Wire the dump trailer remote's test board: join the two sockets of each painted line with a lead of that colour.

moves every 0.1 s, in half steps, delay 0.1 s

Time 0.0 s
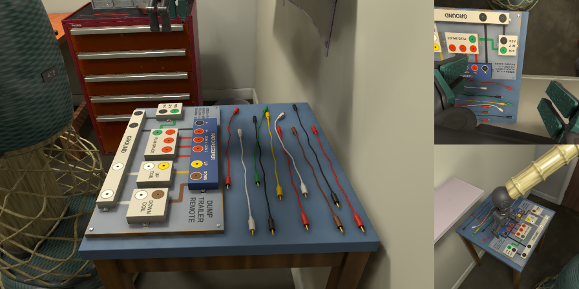C535 R465555464500600500523500597112e396444380

hold
R500500502
R497502505504500501500
R495508511509500504500
R492512515515502508500e513512483
R490514522518504509500
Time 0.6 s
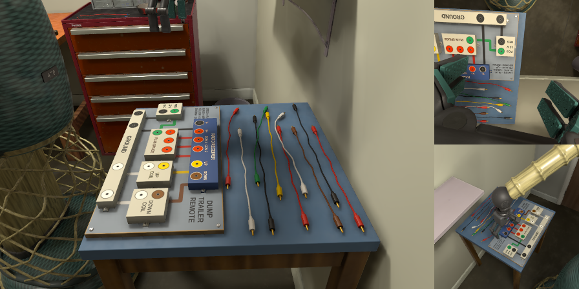C535 R464556465498600504523496597112e398446378

R486514532524504510500e520522468
R483514535530506512500e525530457
R485514537536508513500e527536449
R483512543539510516500e530544444
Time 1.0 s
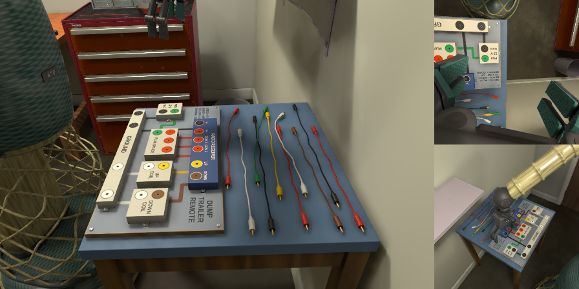C535 R462559472491597524528480594112e403452370

R486506546543514517500e533552440
R491500543545518517500e533556434
R498498541547520518500e533564432
R505494536547524520500e532570430
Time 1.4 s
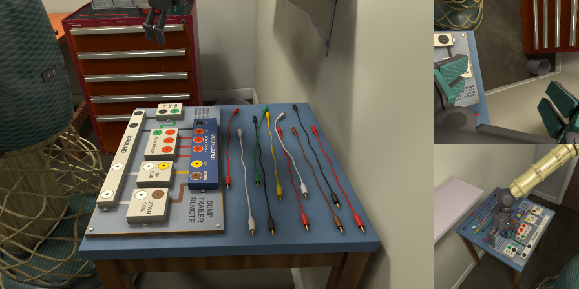C535 R459560481484583554542456580112e410463358

R514490528547530520500e529576425
R522490518546534522500e526580422
R531492508544538523500e523586423
R540498498538540522500e518590426
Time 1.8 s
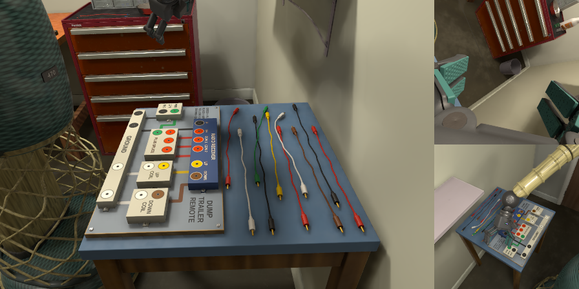C535 R463559487490558581565443550112e415479343

R545504486533542523500e514592427
R549514475531544526500e509592430
R550524465526546527500e502592433
R547536458520544528500e497590437
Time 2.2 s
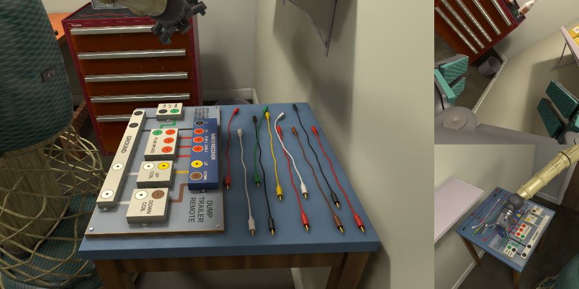C535 R473560483509537592585449512112e417497328

R543544451514542528500e494586443
R535554449509540529500e489582444
R530560448507536529500
R521564448503534528500
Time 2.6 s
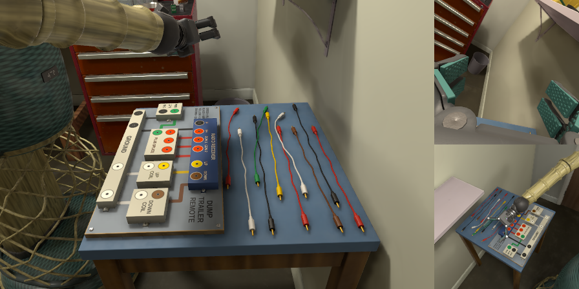C535 R481571472530533590593469480112e414515317

R513562450501530527500e481560462
R505560454500526527500e482558467
R500558457498522524500e483552471
R497552464497518520500e483540475
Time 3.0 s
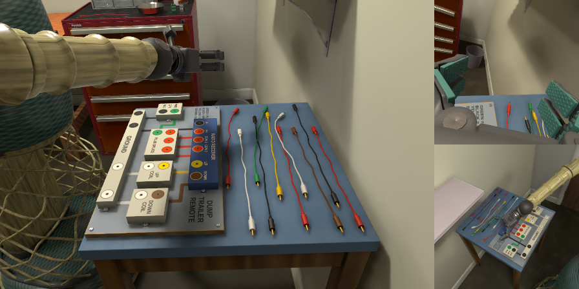C535 R484584461541539582591488460112e410527309

R495544470496514517500e486530482
R494536476496510516500e487522484
R494528482497506512500
R496518491499504506500
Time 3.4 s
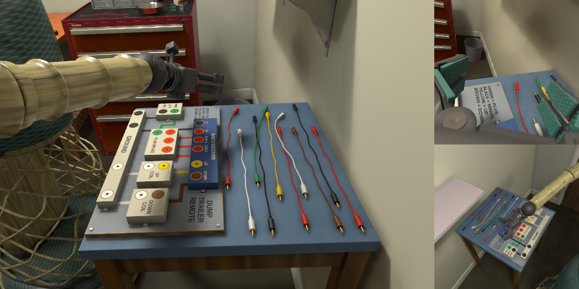C535 R483593455544546577587498452112e408532306

hold
hold
R498500500500500502500
hold
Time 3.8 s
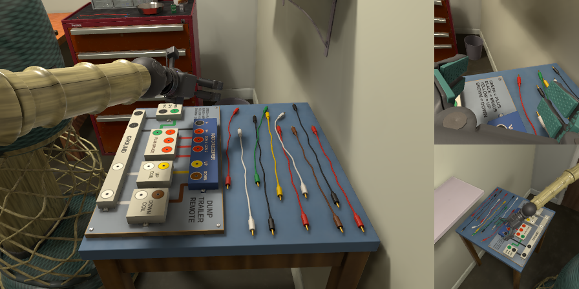C535 R482595454544547577587500450112e407533306

R500500502500500500460
R509504496503498497460
R519512488510494494460
R534520480514488493460
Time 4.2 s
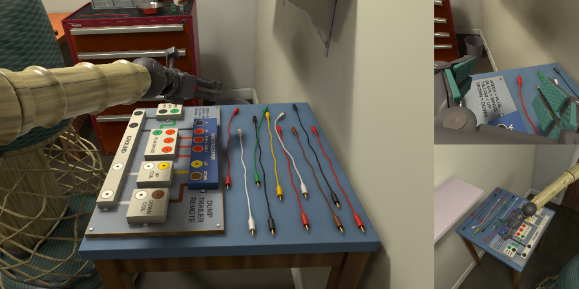C535 R484595453543545578587500451073e407534305

R546528472516484492466
R557528469514480493500e537418550
R563530464509474496500
R563526462502468499500
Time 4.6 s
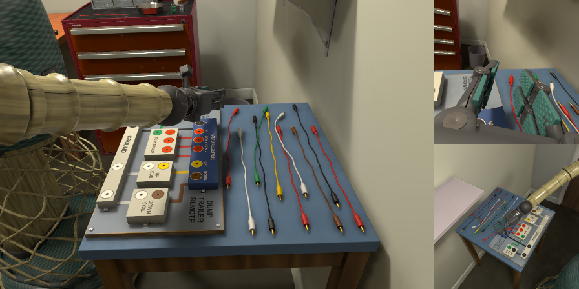C535 R494601447534534588593500464036e415518316

R561524462496460501500
R550528463491460502500
R541538467491466502500
R527540476496476501500
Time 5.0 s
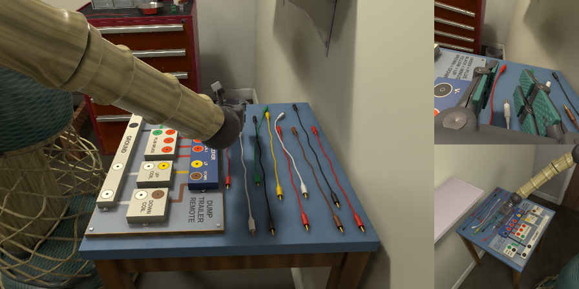C535 R506608438509536593600500491036e429507335

R514532485498486500500
R506520493
hold
R500502502500500500500
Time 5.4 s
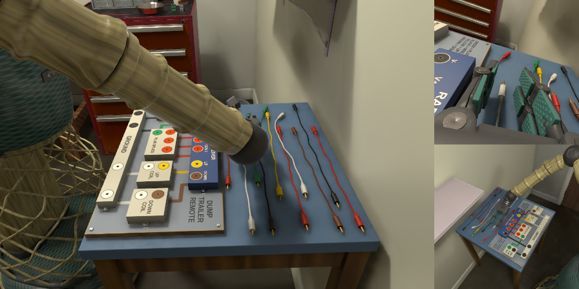C535 R509614435500537593600500500036e432510337

hold
R500500502500500500485
R501500502
R501504504
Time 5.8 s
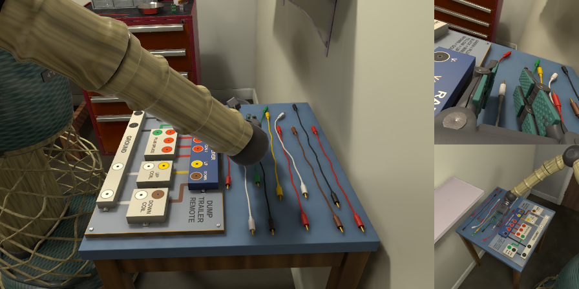C535 R509614435500537593600500500023e433510338

R502508507500498500500
R502510509
R500510506500498500500
R499510504
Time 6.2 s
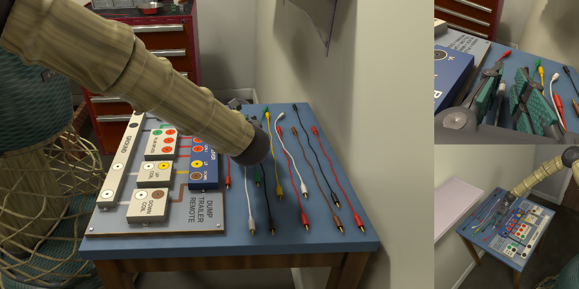C535 R509616436499537593600500501021e434512339

R500510500
R500510500
R500510500
R500500500
